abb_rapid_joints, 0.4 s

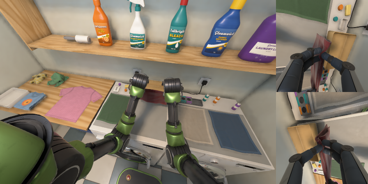R joints -23 28 112 -19 -85 -164, 641 -39 223, 30 2 -96, -96 2 -30, 0, tips 0 -7 141, 12 8 144, -12 7 144. L joints -14 25 118 -16 -87 -167, 634 130 223, 30 2 -95, 95 11 30, 0, tips 0 7 141, 12 -9 144, -12 -8 144. Torso joints 600. Base. Camera 112 22 756, 66 19 -73, 27 -96 0
T_ROB_R: MoveAbsJ [-22.9,28.2,111.6,-19.3,-84.9,-163.7], vmax, fine, tool0;
T_ROB_R: g_MoveTo 0.0;
T_ROB_R: Set_thumb [0.0,-6.7,140.7];
T_ROB_R: Set_index [11.5,8.4,143.8];
T_ROB_R: Set_middle [-11.5,7.3,143.6];
T_ROB_L: MoveAbsJ [-13.7,24.6,118.0,-16.2,-86.6,-167.2], vmax, fine, tool0;
T_ROB_L: g_MoveTo 0.0;
T_ROB_L: Set_thumb [0.0,7.0,141.2];
T_ROB_L: Set_index [11.5,-8.7,144.3];
T_ROB_L: Set_middle [-11.5,-8.1,143.8];
Set_torso [600.4];
Set_base [0.0,0.0,0.0];

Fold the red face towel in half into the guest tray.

T_ROB_R: MoveAbsJ [-22.0,28.5,110.3,-18.9,-80.8,-164.2], vmax, fine, tool0;
T_ROB_R: Set_thumb [0.0,14.2,127.7];
T_ROB_R: Set_index [11.5,-10.9,134.0];
T_ROB_R: Set_middle [-11.5,-11.1,134.0];
T_ROB_L: MoveAbsJ [-14.0,25.4,116.0,-17.4,-83.3,-166.2], vmax, fine, tool0;
T_ROB_L: Set_thumb [0.0,-16.0,127.1];
T_ROB_L: Set_index [11.5,12.3,134.3];
T_ROB_L: Set_middle [-11.5,11.4,134.0];
Set_base [0.0,-0.1,0.0];
